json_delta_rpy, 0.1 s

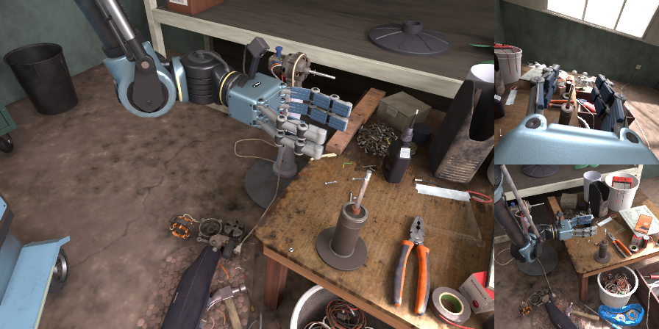R 102 -853 253, -76 -65 -1, -65 76 0, 72. Camera -251 -660 530, 72 -15 -68, -20 -98 0

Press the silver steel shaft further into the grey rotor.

{"arm": {"position": {"x": 2.6, "y": 1.7, "z": 4.9}}}
